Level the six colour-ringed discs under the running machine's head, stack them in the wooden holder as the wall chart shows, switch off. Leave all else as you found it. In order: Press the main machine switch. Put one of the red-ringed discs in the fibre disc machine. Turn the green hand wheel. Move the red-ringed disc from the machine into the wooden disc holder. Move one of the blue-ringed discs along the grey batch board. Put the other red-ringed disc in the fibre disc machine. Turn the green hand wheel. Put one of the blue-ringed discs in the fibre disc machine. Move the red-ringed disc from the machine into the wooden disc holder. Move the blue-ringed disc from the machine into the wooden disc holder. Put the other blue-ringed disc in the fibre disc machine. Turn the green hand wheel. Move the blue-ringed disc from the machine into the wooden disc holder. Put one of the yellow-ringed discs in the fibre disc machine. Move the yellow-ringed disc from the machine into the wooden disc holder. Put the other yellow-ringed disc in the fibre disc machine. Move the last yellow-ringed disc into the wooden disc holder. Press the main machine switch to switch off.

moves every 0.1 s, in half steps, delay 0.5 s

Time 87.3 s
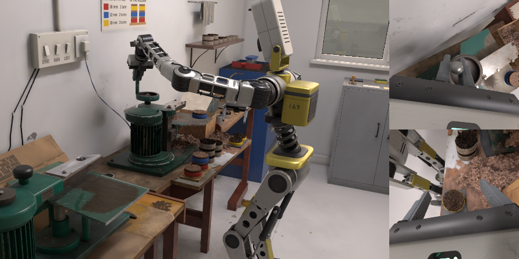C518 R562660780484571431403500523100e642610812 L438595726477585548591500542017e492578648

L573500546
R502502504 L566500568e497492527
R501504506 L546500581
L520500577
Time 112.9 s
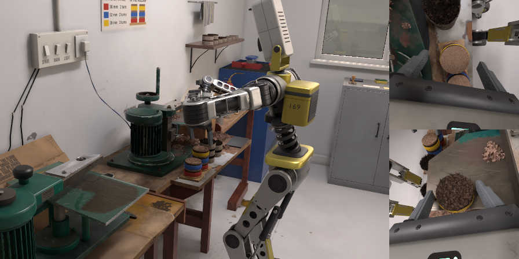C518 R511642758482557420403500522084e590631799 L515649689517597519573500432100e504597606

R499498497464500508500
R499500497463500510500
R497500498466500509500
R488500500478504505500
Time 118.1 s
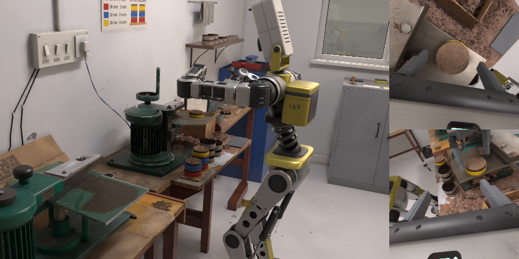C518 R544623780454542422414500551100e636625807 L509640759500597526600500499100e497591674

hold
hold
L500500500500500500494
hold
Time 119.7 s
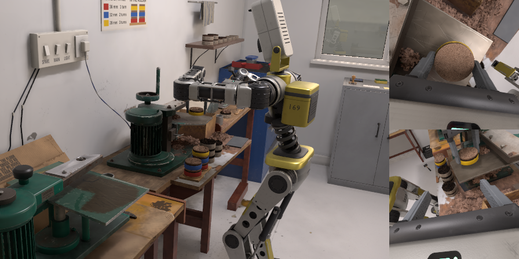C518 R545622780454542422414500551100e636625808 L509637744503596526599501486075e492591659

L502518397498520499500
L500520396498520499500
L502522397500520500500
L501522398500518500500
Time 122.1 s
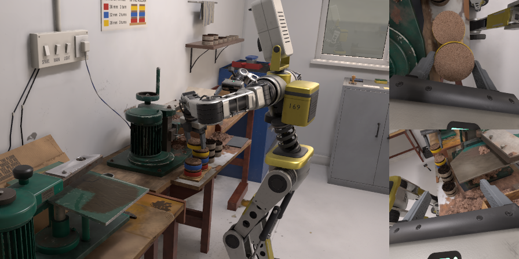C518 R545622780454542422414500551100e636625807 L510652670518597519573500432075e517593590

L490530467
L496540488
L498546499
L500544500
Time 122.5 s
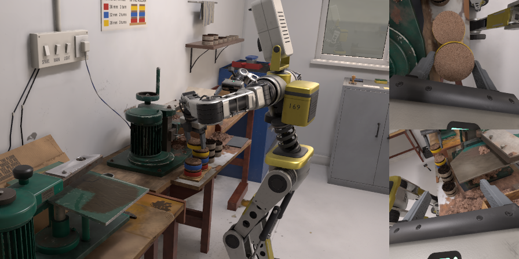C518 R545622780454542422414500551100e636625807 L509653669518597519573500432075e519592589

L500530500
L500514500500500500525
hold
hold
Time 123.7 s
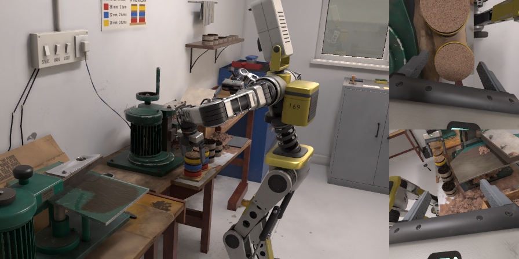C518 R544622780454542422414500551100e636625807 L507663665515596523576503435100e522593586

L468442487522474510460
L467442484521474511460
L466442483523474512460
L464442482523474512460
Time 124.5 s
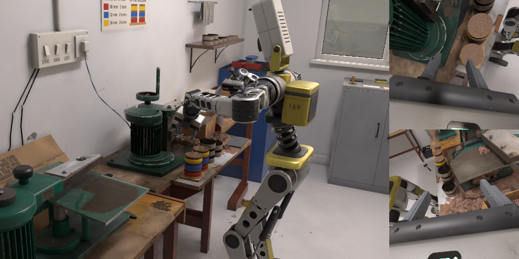C518 R545622780454542422414500551100e636625807 L496636661483583554591534475021e549585574

L461442480521474511500e528512497
L460444481521474511500e520512498
L457446482523476512500e514508500
L454446483523476512500
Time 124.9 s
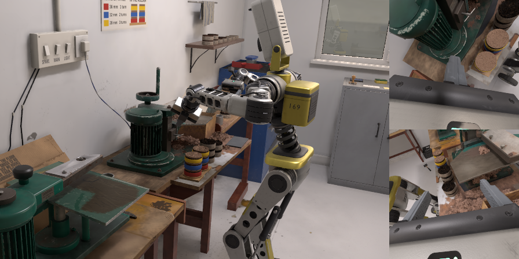C518 R544622780454542422414500551100e636625807 L488622657466570562590544500000e558585572

L450448485521474511500
L449452487521474511500
L445454486523474512500
L443456485523474512500
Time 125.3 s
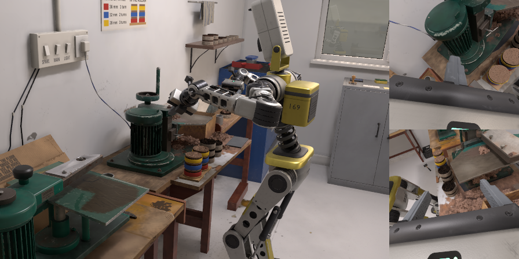C518 R545622780454542422414500551100e636625807 L479610652448556565583550525000e563587572

L442458487521474511500
L442458487521474511500
L441458489524474511500
L440458486524474511500
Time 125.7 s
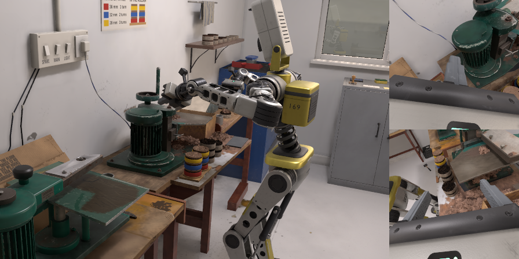C518 R545622780454542422414500551100e636625807 L467599649431539561571550549000e562586572

L441456484523474512500
L441458484523472512500
L443458485523472512500
L443458485521474511500
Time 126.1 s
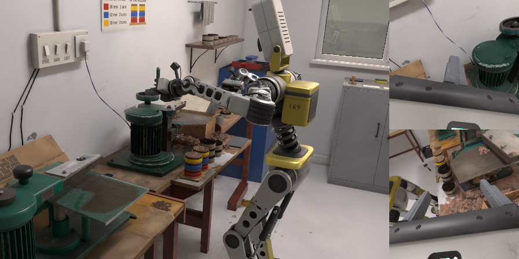C518 R545622780454542422414500551100e636625807 L454590646417524551556545569000e555586573

L442458482521474511500
L444458483523474512500
L446456485523474512500
L446458485523474512500
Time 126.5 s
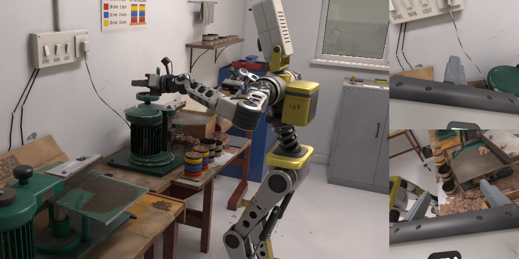C518 R545622780454542422414500551100e636625807 L441580643407508536537536586000e544591575

L444460483523474512500
L445460482523474512500
L447460483524474511500
L452464486521476508500
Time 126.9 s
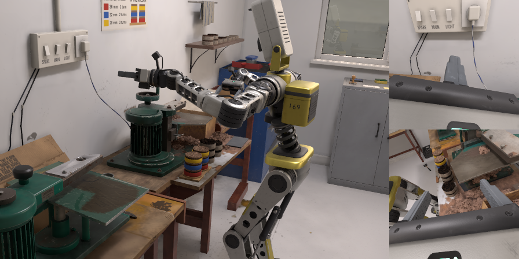C518 R545622780454542422414500551100e636625807 L429571640402495518516523596000e532589580

L470480491513486506500
L490494496
hold
hold
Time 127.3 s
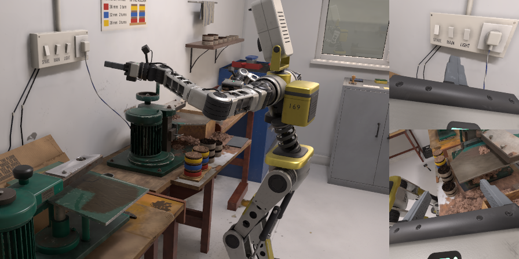C518 R545622780454542422414500551100e636625807 L416562636401485496495506600000e520586588

hold
hold
hold
hold
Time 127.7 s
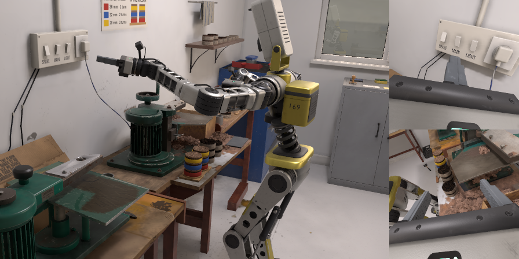C518 R545622780454542422414500551100e636625807 L412559635402483489489500599000e516584591

hold
hold
hold
hold
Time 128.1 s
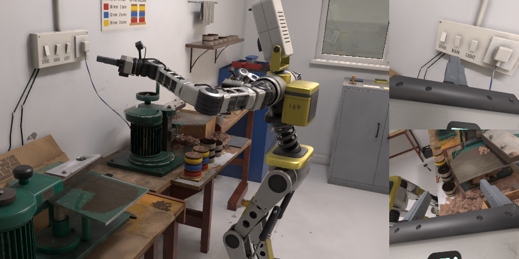C518 R545622780454542422414500551100e636625807 L412559635402483489489500599000e516584591

L500500500500498500500
hold
hold
L496498500
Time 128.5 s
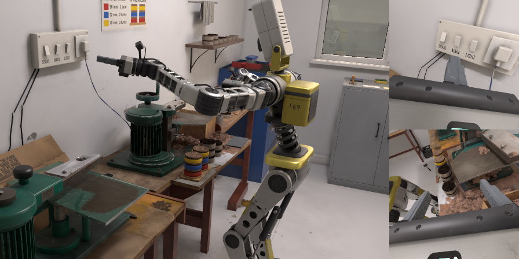C518 R545622780454542422414500551100e636625807 L412559635402483489489500599000e516584591

L469488497
L442478494e472484529
L431476494e466476538
L431474494
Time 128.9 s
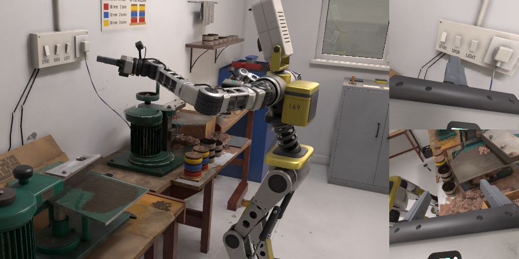C518 R545622780454542422414500551100e636625807 L412559635402483488488500599000e516584591

L431472494
L431474494
L431474494
L432476495
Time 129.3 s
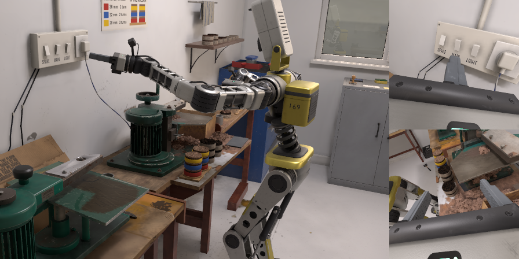C518 R544622780454542422414500551100e636625807 L402555634402483488488500599000e511581597

L450486501
L468496506
L476498508
L476502508
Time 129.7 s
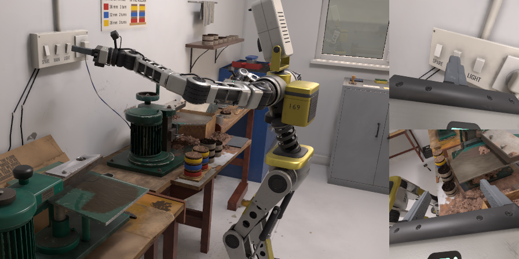C518 R545622780454542422414500551100e636625807 L386549632402483488488500599000e503577609

hold
hold
L504502498
L523502491
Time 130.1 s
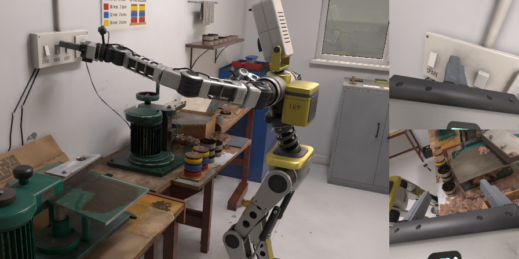C518 R545622780454542422414500551100e636625807 L378547633402483488488500599000e498575619

L537504486e525504445
L548502483499500502540e530504441
L563514495500500500540
L573530508500500500540
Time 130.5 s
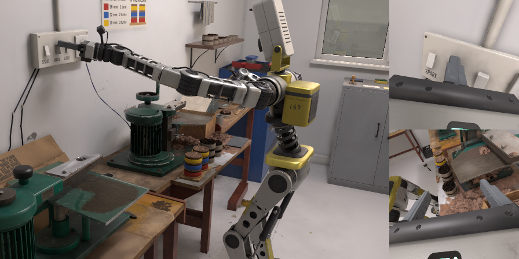C518 R545622780454542422414500551100e636625807 L378547633402483488488500599000e498575619

L580534513500500500540
L582536512500500500540
L581536514500500500521
L575534512
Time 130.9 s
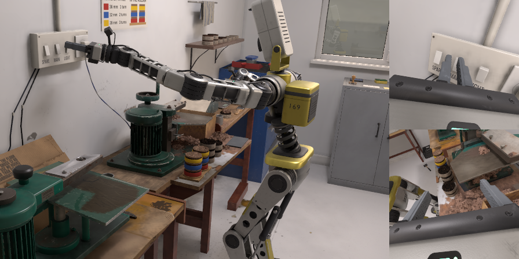C518 R545623780454542422414500551100e636625807 L389549631402483488488500599040e504577606

L545520507
hold
L499500502
hold
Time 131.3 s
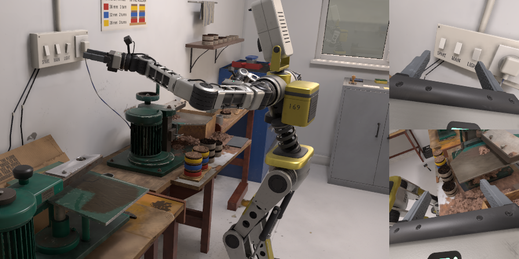C518 R545622780454542422414500551100e636625807 L407557634402483488488500599100e513583594

hold
hold
hold
hold
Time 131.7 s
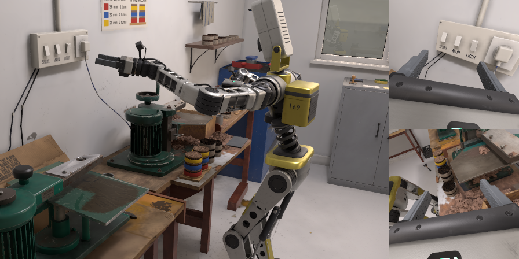C518 R544622780454542422414500551100e636625807 L412559635402483488488500599100e516584591

hold
hold
hold
hold
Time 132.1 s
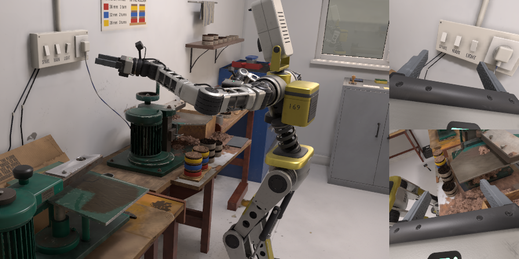C518 R545622780454542422414500551100e636625807 L412559635402483488488500599100e516584591

hold
hold
hold
hold
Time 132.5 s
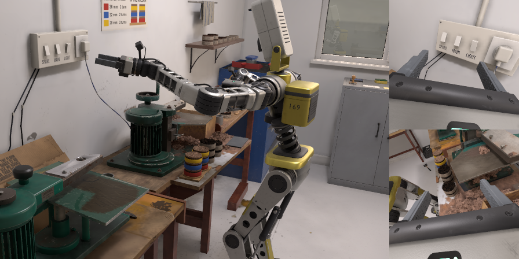C518 R545622780454542422414500551100e636625807 L412559635402483488488500599100e516584591

hold
hold
hold
hold
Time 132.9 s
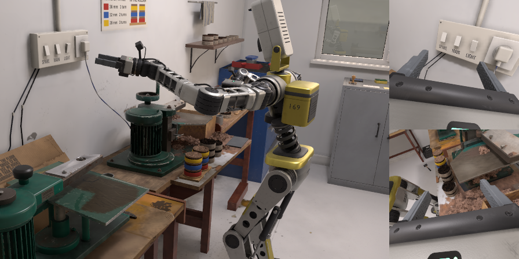C518 R545622780454542422414500551100e636625807 L412559635402483488488500599100e516584591

hold
hold
hold
hold
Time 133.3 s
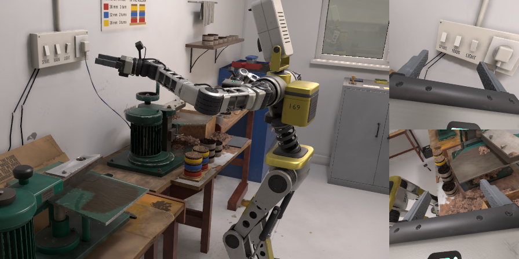C518 R545622780454542422414500551100e636625807 L412559635402483488488500599100e516584591

hold
hold
hold
hold
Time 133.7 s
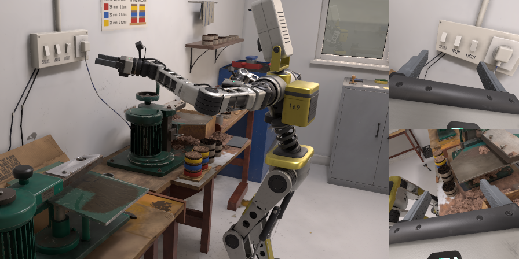C518 R545622780454542422414500551100e636625807 L412559635402483488488500599100e516584591

hold
hold
